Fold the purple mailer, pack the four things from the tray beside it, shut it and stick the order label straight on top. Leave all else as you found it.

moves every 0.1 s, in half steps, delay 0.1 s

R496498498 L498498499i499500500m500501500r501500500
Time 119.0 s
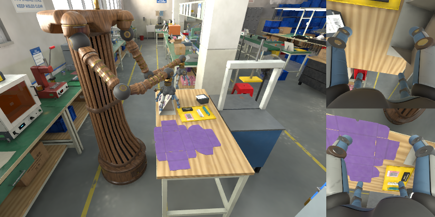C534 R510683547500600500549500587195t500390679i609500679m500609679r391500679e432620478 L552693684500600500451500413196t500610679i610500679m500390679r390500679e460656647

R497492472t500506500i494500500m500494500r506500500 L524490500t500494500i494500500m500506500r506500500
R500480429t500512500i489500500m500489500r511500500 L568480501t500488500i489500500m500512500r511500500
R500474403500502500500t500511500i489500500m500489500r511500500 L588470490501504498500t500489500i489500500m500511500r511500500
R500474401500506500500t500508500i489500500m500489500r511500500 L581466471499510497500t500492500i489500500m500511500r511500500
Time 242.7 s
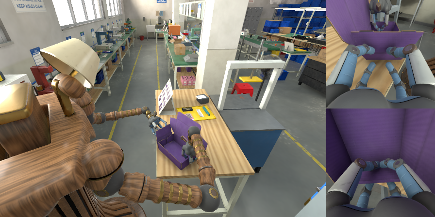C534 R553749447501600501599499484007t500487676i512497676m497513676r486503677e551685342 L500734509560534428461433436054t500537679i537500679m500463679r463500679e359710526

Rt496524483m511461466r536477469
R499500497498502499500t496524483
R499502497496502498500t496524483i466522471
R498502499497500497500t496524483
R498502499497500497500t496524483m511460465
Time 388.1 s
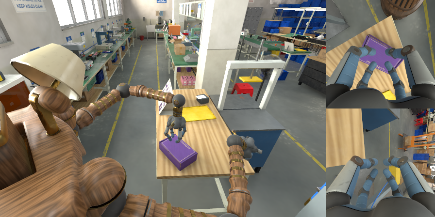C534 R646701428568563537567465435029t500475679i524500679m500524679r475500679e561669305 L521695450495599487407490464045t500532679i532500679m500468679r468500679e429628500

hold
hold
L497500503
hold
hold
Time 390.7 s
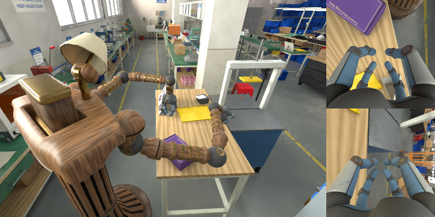C534 R637701530563562547576465445029t500475679i524500679m500524679r475500679e570669400 L510695534496599487413490452045t500532679i532500679m500468679r468500679e410628574

B545538517
B545538517
B545538518
B545537517
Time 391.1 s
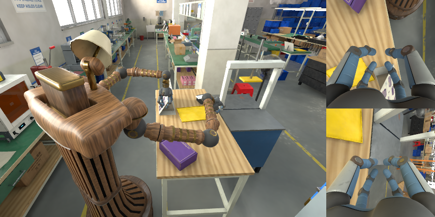C534 R629701569560562550579465449029t500475679i524500679m500524679r475500679e569669435 L503695566497599487416490447045t500532679i532500679m500468679r468500679e401628600

B544536517
B542536517
B541535516
B539533515
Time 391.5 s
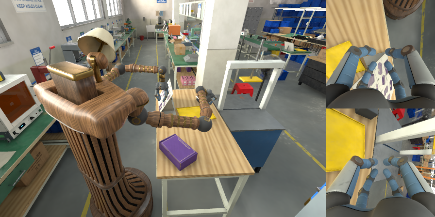C534 R620701605557562553581465453029t500475679i524500679m500524679r475500679e567669468 L494695596498599486419490443045t500532679i532500679m500468679r468500679e391628624

B538531515
B536530514
B534528512
B531526512
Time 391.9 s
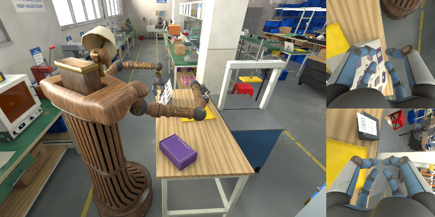C534 R612701632555562555583465456029t500475679i524500679m500524679r475500679e565669489 L486695618498599486421490440045t500532679i532500679m500468679r468500679e384628640

B528524511
B525521510
B523518509
B520516508
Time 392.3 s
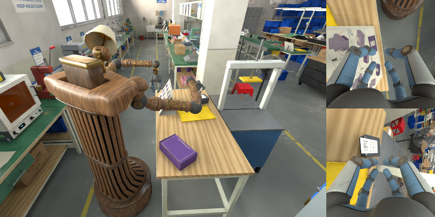C534 R603701658553562557584465459029t500475679i524500679m500524679r475500679e562669515 L478695639499599486423490437045t500532679i532500679m500468679r468500679e374628658

B516514506
B513511505
B510508504
B506505502
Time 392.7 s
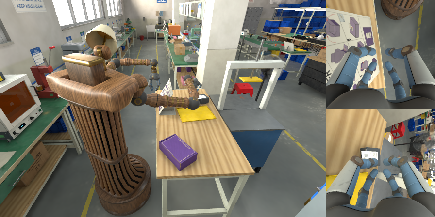C534 R599701669552562558585465461029t500475679i524500679m500524679r475500679e560669524 L474695649499599486424490435045t500532679i532500679m500468679r468500679e371628665

hold
hold
hold
hold
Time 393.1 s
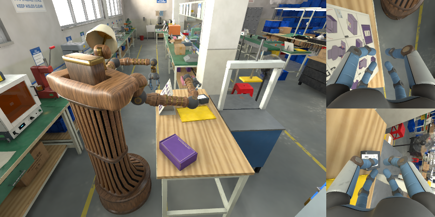C534 R598701672552562558585465461029t500475679i524500679m500524679r475500679e560669526 L474695650499599486425490435045t500532679i532500679m500468679r468500679e370628666

hold
R495546502502500490500
R494592499507498479500e481574489
R489614499511498476500e473590487
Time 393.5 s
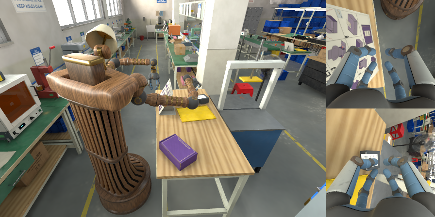C534 R598708672555559559584462461029t500475679i524500679m500524679r475500679e558677525 L473695651499599486425490435045t500532679i532500679m500468679r468500679e370628666

R489606499512498475500e467592491
R489590499512498470500e461592493
R492572498513500466500e459588494 L496498498
R493558497514500465500e453586496
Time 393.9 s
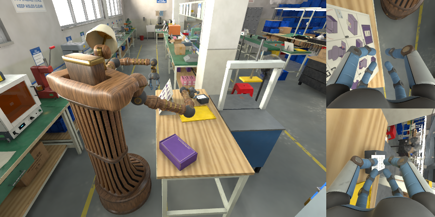C534 R597729672564542564575449458030t500475679i524500679m500525679r475500679e550696522 L474695651499599486424490435045t500532679i532500679m500468679r468500679e370628666

R493548497513500466500e453578498
R493526497510500478500e468548503
R495508497504500491500
hold
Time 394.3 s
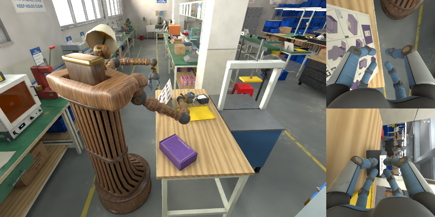C534 R596737672571524567564439454030t500475679i524500679m500524679r475500679e544706521 L474695651499599486425490435045t500532679i532500679m500468679r468500679e370628666

hold
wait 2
R497496501
R496494500
hold
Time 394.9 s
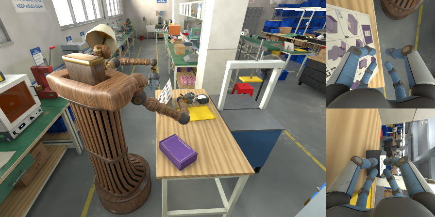C534 R596736672571524567564439454030t500475679i524500679m500524679r475500679e544706522 L474695651499599486425490435045t500532679i532500679m500468679r468500679e370628666

hold
hold
R513504506
R528512511t500503500i498500500m500497500r503500500
R536510512t500502499i498500499m500498499r503500499
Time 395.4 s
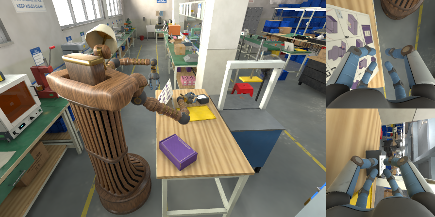C534 R597737673571524567564439454030t500475679i524500679m500524679r475500679e544706522 L474695650499599486425490435045t500532679i532500679m500468679r468500679e370628666

R534502511t500502499i498500499m500497499r503500499
R519496507i500500501m500499500r501500500
R504496502t500501500i499500500m500499500r502500500
Re503494508
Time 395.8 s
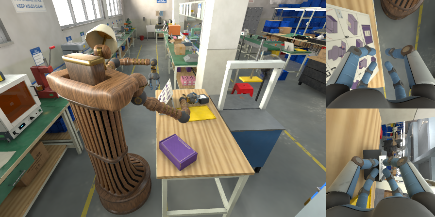C534 R605739676571524567564439454024t500478678i523500679m500522678r478500679e544705526 L474695651499599486425490435045t500532679i532500679m500468679r468500679e370628666

Ri498500500m500499500
Rt500504500i496500500m500496500r505500500
hold
Rt500504500i495500500m500496500r505500500
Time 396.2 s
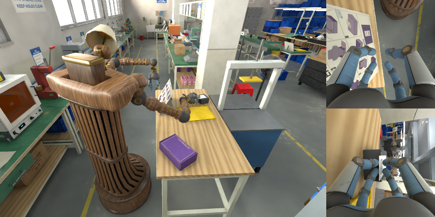C534 R605739676571524567564439454020t500481678i520500679m500520679r481500679e545704526 L474695651499599486425490435045t500532679i532500679m500468679r468500679e370628666

Rt500504500i496500500m500496500r505500500
Rt500504500i496500500m500496500r505500500
Rt500504500i495500500m500495500r505500500
Rt500504501i495500500m500495500r506500500
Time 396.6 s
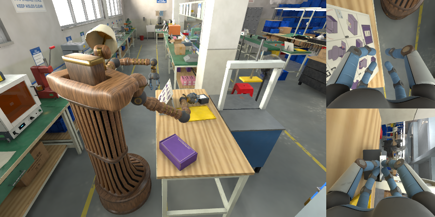C534 R605739675571524567564439454010t500486678i516500679m500516679r487500679e545704526 L474695651499599486425490435045t500532679i532500679m500468679r468500679e370628666

Rt500504500i495500500m500500499r506500500
Rt500501500i499500500m500498499r505500499
Rt500502498i497500498m499496498r504499497
hold
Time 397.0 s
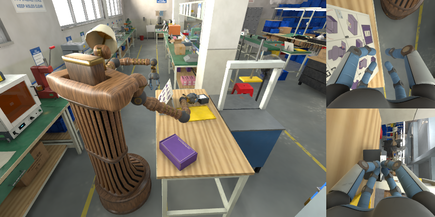C534 R604739675571524567564439454008t500487680i513500680m501514679r489500681e544704525 L474695650499599486425490435045t500532679i532500679m500468679r468500679e370629666

hold
Ri498500499m500497499
Rr504500498
hold
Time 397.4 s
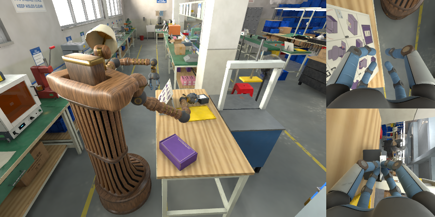C534 R605739675571524567564439454007t500487679i512500679m501513679r489500680e545704526 L474695650499599486425490435045t500532679i532500679m500468679r468500679e370629666

hold
R495484497 L488500503
R493468497 L478502505
R487450494499500502500e516474499 L473502505
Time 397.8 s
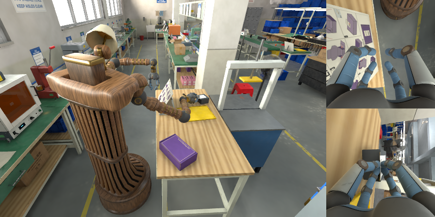C534 R604736675571524566564438454006t500487679i512500679m501513679r489500680e545703525 L472696651499599486424490435045t500532679i532500679m500468679r468500679e368629667

R481436493497500505500e523462497 L473500505
R485418495496500509500e529448500 L473500505
R487410494495498511500e533440500 L475502506
R480418486495490511500e535438481 L475502506
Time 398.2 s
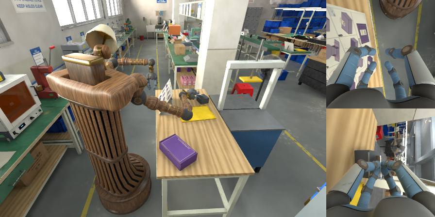C534 R601720674569530566568441456006t500487679i512500679m501513679r489500680e552693523 L467696653499599487425491435045t500532679i532500679m500468679r468500679e363629668

R465436475496478509500e534446454 L475502506
R455454464497468507500e531452433 L475502506
R448468456497464505500e527452422 L475502506
R444472454498462504500e524444423 L476500504
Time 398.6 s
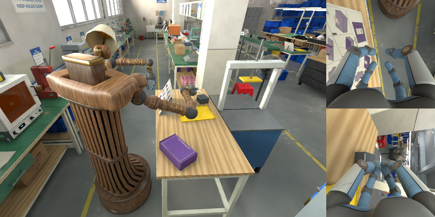C534 R592710668552535578578444472006t500487679i512500679m501513679r489500680e558683508 L462697654499599486424491435045t500532679i532500679m500468679r468500679e358630669

R443476456497460503500e525430428 L475502506
R442476458497460503500e524416438 L474502508
R448476461498462504500e521408450 L477502507
R468484474498476504500 L485500504
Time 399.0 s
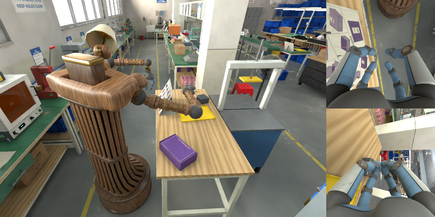C534 R579705659529537588584445496006t500487679i512500679m501513679r489500680e562667493 L457698656499599486425491435045t500532679i532500679m500468679r468500679e353630669

R487494490499490502500
L498500499
hold
hold
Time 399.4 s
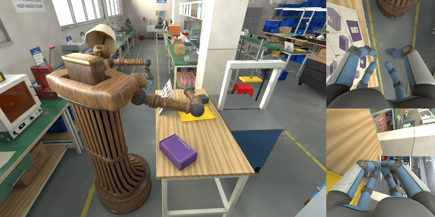C534 R578705658524538589584446500006t500487679i512500679m501513679r489500680e563663491 L457698656499599486425490435045t500532679i532500679m500468679r468500679e353630669

B497499494
B491496485
B484494474
B478492464
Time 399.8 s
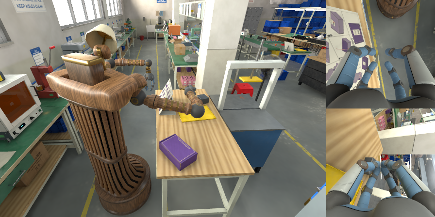C534 R583705647528538588584446496006t500487679i512500679m501513679r489500680e561663480 L462698650499599486422490438045t500532679i532500679m500468679r468500679e359630667

B472490454
B467488446
B463487439
B459487432
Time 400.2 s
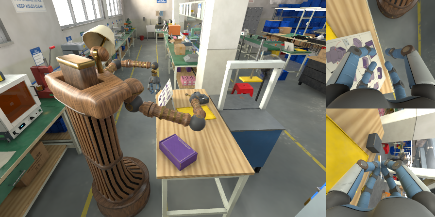C534 R600705599542538583582446483006t500487679i512500679m501513679r489500680e552663439 L481698622496599487413490452045t500532679i532500679m500468679r468500679e381630655

B456486427
B454485423
B453485421
B453485421
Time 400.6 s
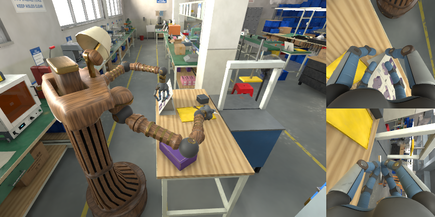C534 R610705528560538571576446464006t500487679i512500679m501513679r489500680e526663383 L499698578493599488404490473045t500532679i532500679m500468679r468500679e410630633

B454485422
B455486425
B457486429
B461487435
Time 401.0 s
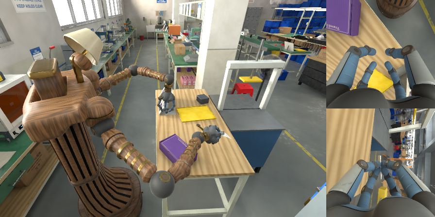C534 R603705458574538556566446448006t500487679i512500679m501513679r489500680e489663336 L507698531491599490401490495045t500532679i532500679m500468679r468500679e433630605

B465488442
B470490449
B476491458
B482493469
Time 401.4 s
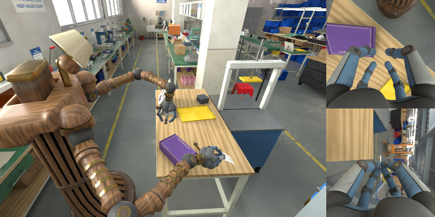C534 R590704411582538543557446438006t500487679i512500679m501513679r489500680e458663309 L506698498489599492401490511045t500532679i532500679m500468679r468500679e444630583

B488495480
Rm499497498 B494498490
hold
hold
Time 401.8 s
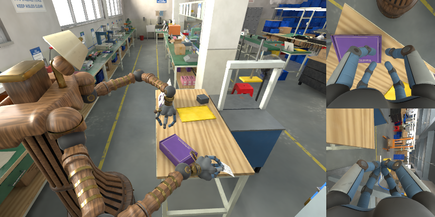C534 R585705400583538540555446436006t500487679i512500679m501513679r489500680e450663303 L505698490489599492402490515045t500532679i532500679m500468679r468500679e447630578

Rm499497499
hold
hold
hold
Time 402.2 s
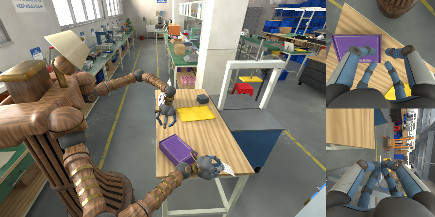C534 R585705400584538540555446436006t500487679i512500679m500513679r489500680e450663303 L505698491489599492402490515045t500532679i532500679m500468679r468500679e447630578

hold
hold
R470500528500488500500 L508518512
R440502554500478500500 L519536520
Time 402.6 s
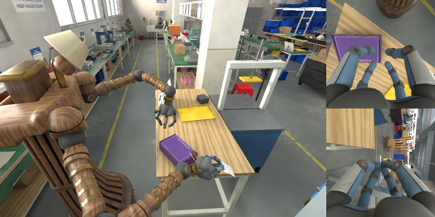C534 R583705403582538543557446438006t500487679i512500679m500513679r489500680e449662302 L506699491489599492402490515045t500532679i532500679m500468679r468500679e447631578

R429504564500474500500 L524544524
R428506566500472500500e507464499 L522542523
R429504564500470500500e511456501 L513526515
R429504564500470500500e514460504
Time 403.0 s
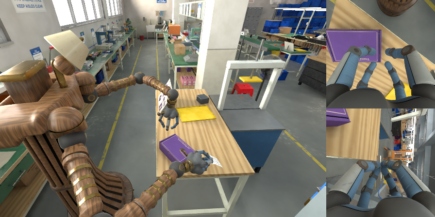C534 R570706415574538556567446449006t500487679i512500679m500513679r489500680e448659301 L511708496489599492402490515045t500532679i532500679m500468679r468500679e447636578

R429504564500472500500e518460508
R428504566500472500500e523462513
R430506567500470500500e527462517 L497498503
R432506566499470502500r503499498e530464521
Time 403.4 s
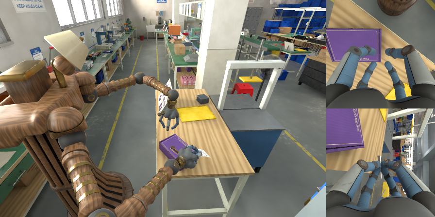C534 R553708432559537572577446466006t500487679i512500679m500513679r489500680e451651302 L511708496489599492402490515045t500532679i532500679m500468679r468500679e447636578

R432506566499472502500e530468521
R431508568500476500500e531482523
R432514570500486500500e524520520
R432514572e516558518
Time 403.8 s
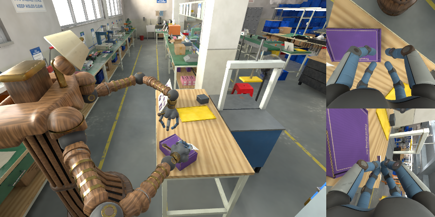C534 R538710447546538580581446479006t500487679i512500679m500513679r488500680e455650305 L511708496489599492402490515045t500532679i532500679m500468679r468500679e447636578

R432518572
R437516566
R461508542
hold
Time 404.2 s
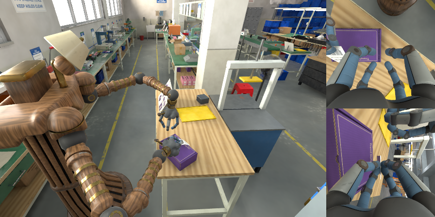C534 R527713459546538580582446479006t500487679i512500679m500513679r488500680e456663308 L511708496489599492402490515045t500532679i532500679m500468679r468500679e447636578

R497498501
hold
Rm500497498
hold
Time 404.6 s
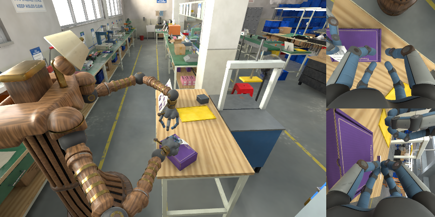C534 R527714460546538580582446479006t500487679i512500679m500513679r488500680e457665308 L511708496489599492402490515045t500532679i532500679m500468679r468500679e447636578

R496510500499498502500 L517504492495500506500
R492532494497496503500r504500498 L550512477488500516500e540528446
R493544492496496505500 L574518468483500523500e558536417
R494538493 L575520466483500523500e555536409
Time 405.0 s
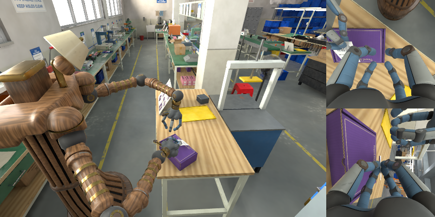C534 R526719459543540581583448481006t500487679i512500679m500513679r488500680e457665308 L520710491478596484403481516045t500532679i532500679m500468679r468500679e454641568

R491530496 L567518469485500519500
R488524497 L557518467486500516500
R489522495 L548522458488500512500
R489522495 L543528449491500509500
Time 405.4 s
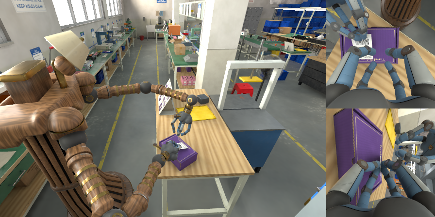C534 R524726458543541581583448482006t500487679i512500679m500513679r488500680e455669308 L533715482464590474407469519045t500532679i532500679m500468679r468500679e464648547

R493514497 L531536433496500505500
L517544424
L505542452e512518440
L498534486e506510472
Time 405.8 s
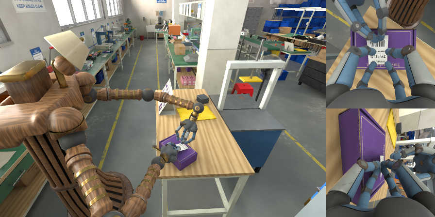C534 R524728457543540581583448482006t500487679i512500679m500513679r488500680e454671308 L538722469461588472408466520045t500532679i532500679m500468679r468500679e468653531

L497518503499500497500e501510487
hold
hold
hold
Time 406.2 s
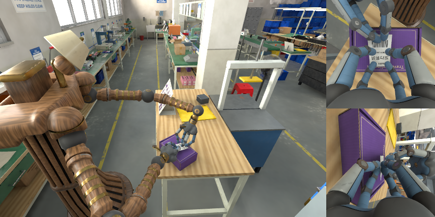C534 R524728457543541581583448482006t500487679i512500679m500513679r488500680e454671308 L538726469462588472408467520045t500532679i532500679m500468679r468500679e468655529

hold
hold
hold
L495498502
hold
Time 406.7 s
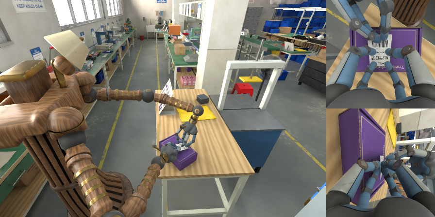C534 R524728457543541581583448482006t500487679i512500679m500513679r488500680e454671308 L538726469462588472408467520045t500532679i532500679m500468679r468500679e468654529

hold
hold
L496512500
L496526500
